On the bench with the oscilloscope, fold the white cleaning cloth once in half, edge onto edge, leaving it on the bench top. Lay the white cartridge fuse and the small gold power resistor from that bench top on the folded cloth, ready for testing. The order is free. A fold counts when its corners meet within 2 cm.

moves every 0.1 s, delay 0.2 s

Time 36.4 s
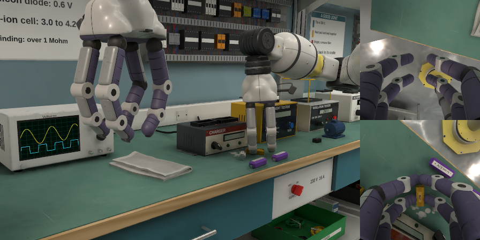C510 R569570533509600498480500402000t529487731i529508730m471521734r471479734e660513594 L476530410500600500557500582031t529528735i529472735m471472735r471528735e505470298

Rt500498501i500503501m500490497r500509497
Rt500493502i500509503m500496499r500503499
hold
Rt500499500i500502501m500492498r500509498
Rt500510496i500487495m500481493r500520493
Rt500518492i500476488m500471487r500530487
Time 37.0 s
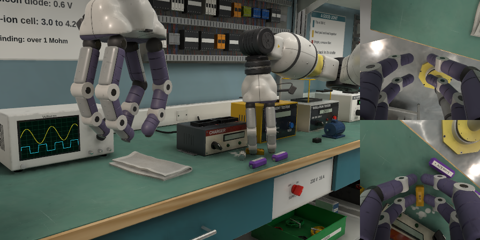C510 R569570533509600498480500402008t529481733i529515733m471521734r471478734e660513594 L476530410500600500557500582031t529528735i529472735m471472735r471528735e505470298

R500502500t500515494i500479490m500470487
Rt500509496i500486493m500474489r500526489
Rt500502499i500495498m500482493r500518493
Rt500496501i500503501m500490497r500509497
Rt500492502i500509503m500496499r500503499
Rt500493502i500509503
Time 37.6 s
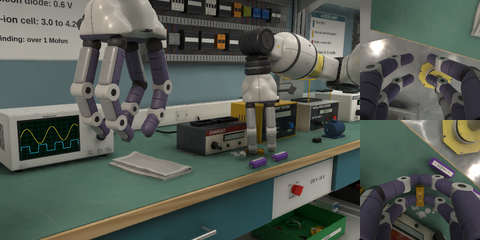C510 R569570533509600498480500402000t529487731i529508730m471521734r471479734e660513594 L476530410500600500557500582031t529528735i529472735m471472735r471528735e505470298

Rt500499501i500502501m500492498r500508498
Rt500510497i500487495m500481493r500520493
Rt500518493i500475489m500470487r500530487
hold
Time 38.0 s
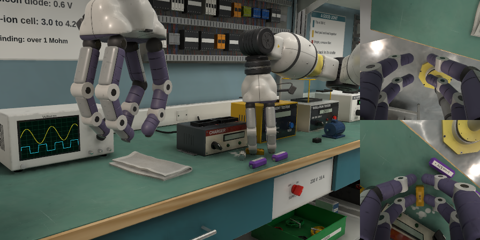C510 R569570533509600498480500402008t529482733i529515732m471521734r471478734e660513594 L476530410500600500557500582031t529528735i529472735m471472735r471528735e505470298

Rt500509496i500487494m500474489r500526489
Rt500503498i500495498m500482493r500518493
Rt500497501i500504501m500490497r500509497
Rt500492502i500510503m500496499r500503499
Rt500493502i500510503
Rt500499500i500502501m500492497r500508497
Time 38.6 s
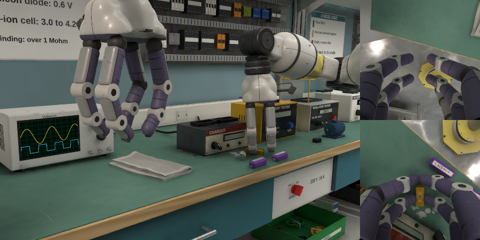C510 R569570533509600498480500402001t529484732i529511731m471521734r471478734e660513594 L476530410500600500557500582031t529528735i529472735m471472735r471528735e505470298

Rt500510497i500487495m500481493r500520493
Rt500518493i500475489m500471487r500530487
Rt500515494m500471487
Rt500509496i500487494m500474489r500526489
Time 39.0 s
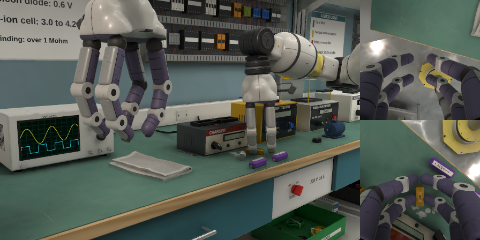C510 R569570533509600498480500402000t529487731i529508730m471521734r471479734e660513594 L476530410500600500557500582031t529528735i529472735m471472735r471528735e505470298

Rt500502499i500495498m500482493r500518494
Rt500496501i500504502m500490497r500509497
Rt500492502i500510503m500496499r500503499
Rt500493502i500510503
Rt500499501i500502501m500492498r500508498
Rt500510497i500487495m500481493r500520493
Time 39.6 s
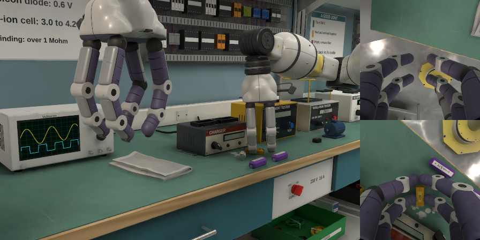C510 R569570533509600498480500402005t529482732i529513732m471521734r471478734e660513594 L476530410500600500557500582031t529528735i529472735m471472735r471528735e505470298

Rt500518492i500475488m500471487r500530487
Rt500515493i500478490m500470487
Rt500509496i500487494m500474489r500526489
Rt500502499i500495498m500482493r500518493
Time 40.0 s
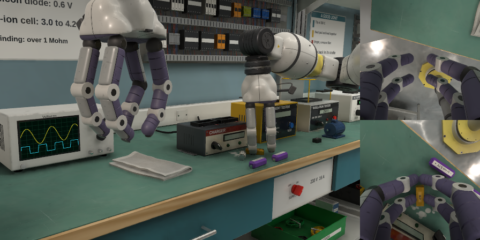C510 R569570533509600498480500402000t529487731i529508730m471521734r471479734e660513594 L476530410500600500557500582031t529528735i529472735m471472735r471528735e505470298

Rt500496501i500504502m500490497r500509497
Rt500492503i500510504m500496499r500503499
hold
R501498500t500499501i500502501m500492498r500508498
R501490500t500510496i500487494m500481493r500520493
R500482500t500518492i500475488m500470487r500530487
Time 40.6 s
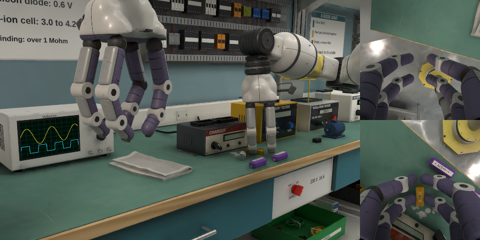C510 R569570533509600498480500402010t529480733i529516733m471521734r471478734e660513594 L476530410500600500557500582031t529528735i529472735m471472735r471528735e505470298

R499475500
R500476500t500509496i500487494m500474488r500526489
R500480500t500503499i500496499m500482493r500518493
R500488500t500497502i500504502m500490497r500510497
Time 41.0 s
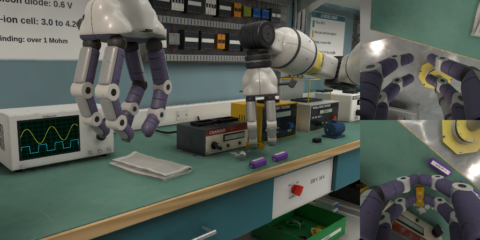C510 R569562533509600498480500402000t529488730i529508729m471520734r471479734e658511595 L476530410500600500557500582031t529528735i529472735m471472735r471528735e505470298

R500495500t500492503i500510504m500497499r500503499
R500499500
Rt500499500i500502501m500491497r500509497
Rt500510496i500487494m500480492r500520492
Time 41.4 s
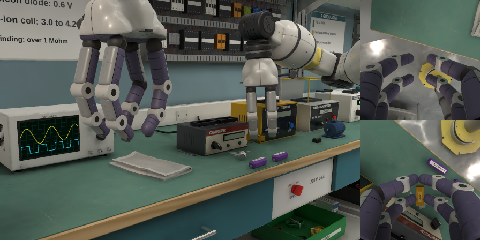C510 R569558533509600498480500402005t529482733i529513732m471521735r471478735e656510595 L476530410500600500557500582031t529528735i529472735m471472735r471528735e505470298

Rt500518492i500475488m500470486r500530486
Rr500530487
Rt500508497i500488495m500475489r500524490
Rt500501500i500497499m500484494r500516494
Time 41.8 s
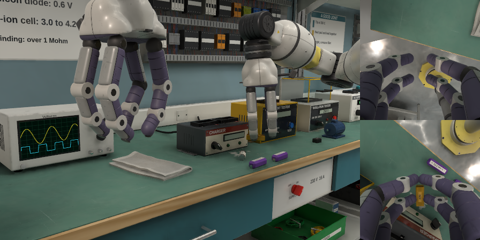C510 R569558533510599498480500402000t529488730i529508729m471520734r471479734e656510595 L476530410500600500557500582031t529528735i529472735m471472735r471528735e505470298

Rt500495502i500505503m500492498r500508498
Rt500492503i500510504m500497499r500503499
Rr500504499
Rt500501499i500499499m500489496r500511496
Rt500512495i500484493m500478491r500522491
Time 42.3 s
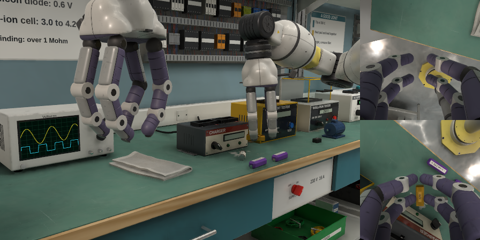C510 R569558533510599498480500402009t529480733i529516733m471522735r471478735e656510595 L476530410500600500557500582031t529528735i529472735m471472735r471528735e505470298

Rt500518492i500475488m500470486r500530486
Ri500480491
Rt500508497i500489495m500475490r500524490
Rt500502500i500497499m500484494r500516494
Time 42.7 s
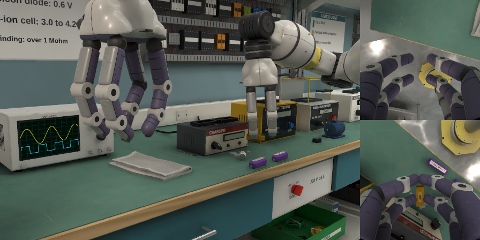C510 R569558533510599498480500402000t529487731i529508730m471520734r471479734e656510595 L476530410500600500557500582031t529528735i529472735m471472735r471528735e505470298

Rt500496501i500506502m500492497r500508497
Rt500492503i500510504m500496499r500503499
Rt500493502m500496499
Rt500501500i500499500m500489496r500511496
Rt500512495i500484493m500478491r500522491
Rt500518492i500475488m500470486r500530487
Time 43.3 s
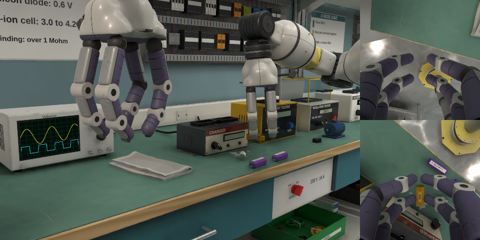C510 R569558533510599498480500402011t529480733i529517733m471521735r471478734e656510595 L476530410500600500557500582031t529528735i529472735m471472735r471528735e505470298

Rt500514494
Rt500508497i500489495m500476490r500524490
Rt500501500i500497499m500484494r500516494
R495498494500497500500t500495501i500505502m500492497r500508497
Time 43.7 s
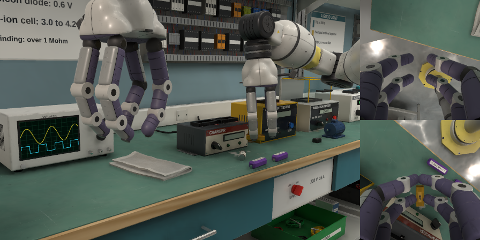C510 R569558533510599498480500402000t529488730i529508730m471520734r471479734e656510595 L476530410500600500557500582031t529528735i529472735m471472735r471528735e505470298

R487495485500494500500t500492502i500510503m500497499r500504499
R478492477500491500500t500494502i500509503r500504499
R472491474500490500500t500501500i500499500m500489496r500511497
R469491473500490501500t500512496i500484493m500478491r500522491
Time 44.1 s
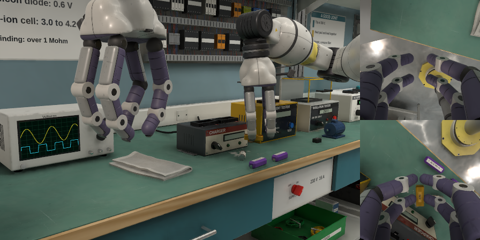C510 R565556528510599499487500401009t529481732i529516732m471522735r471478734e649498597 L476530410500600500557500582031t529528735i529472735m471472735r471528735e505470298

R467492476499488501500t500518493i500475489m500470487r500530487
R466494479498487501500m500470487e462442491
R461496481498485501500t500507497i500489495m500476490r500523490
R454497482498483502500t500501499i500498499m500484494r500515494
